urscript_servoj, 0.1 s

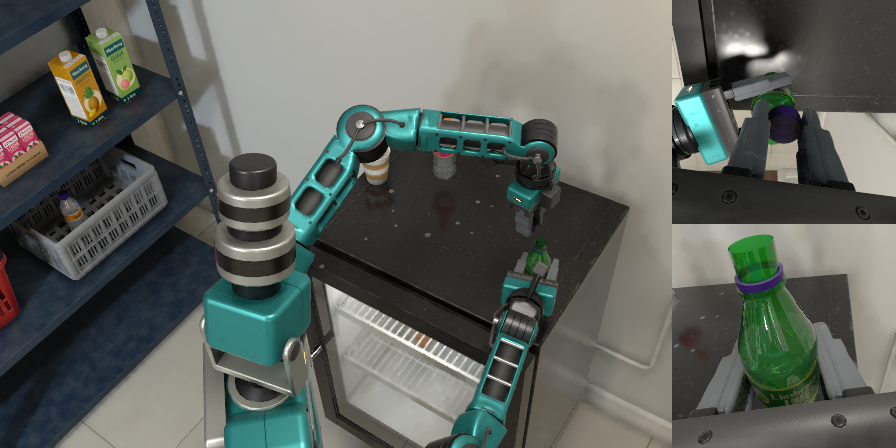R joints 62 -21 -70 39 -120 10 -11, 573 314 95, 50 83 -22, 86 -52 0, 49. L joints -54 142 50 69 -63 86 148, 548 325 209, 3 6 -100, 79 61 6, 26. Torso joints 206. Camera 159 -593 1230, 2 70 -71, 98 -14 -11
servoj([1.0744, -0.3751, -1.2183, 0.6881, -2.0885, 0.1830, -0.1870]) # right
rq_move(123) # right
servoj([-0.9507, 2.4819, 0.8720, 1.2094, -1.0918, 1.4935, 2.5888]) # left
rq_move(183) # left
set_torso([0.206])

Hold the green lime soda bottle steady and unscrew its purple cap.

servoj([1.0755, -0.3744, -1.2204, 0.6876, -2.0826, 0.1819, -0.1899]) # right
rq_move(96) # right
servoj([-0.8439, 2.3505, 0.7905, 1.3679, -1.1850, 1.4640, 2.5859]) # left
rq_move(213) # left
